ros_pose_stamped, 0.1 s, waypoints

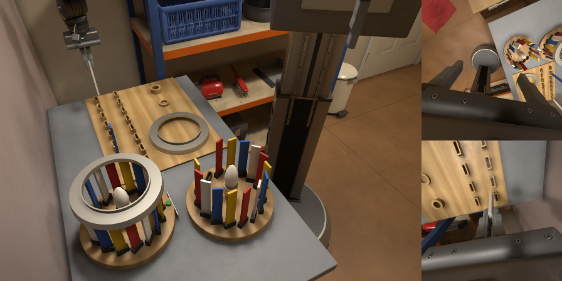R 14 -806 202, 0 0 -100, 55 -83 0, 5. L 457 -1 545, 0 0 -100, 0 -100 0, 110. Base. Camera 954 -221 759, -72 -10 -68, -14 99 0
right_pose: {position: {x: 0.0136, y: -0.8056, z: 0.2019}, orientation: {x: 0.957, y: 0.290, z: -0.001, w: 0.000}}
right_gripper: {position: 0.0050}
left_pose: {position: {x: 0.4567, y: -0.0013, z: 0.5452}, orientation: {x: -1.000, y: -0.001, z: 0.000, w: 0.001}}
left_gripper: {position: 0.1100}
base: {forward: 0.0000, left: 0.0000, turn_left: 0.000}

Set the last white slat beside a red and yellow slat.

right_pose: {position: {x: 0.0621, y: -0.7305, z: 0.2304}, orientation: {x: 0.970, y: 0.242, z: 0.001, w: -0.001}}
right_gripper: {position: 0.0000}
left_pose: {position: {x: 0.4574, y: -0.0009, z: 0.5451}, orientation: {x: -1.000, y: -0.001, z: 0.000, w: 0.001}}
base: {forward: -0.0003, left: -0.0001, turn_left: 0.000}
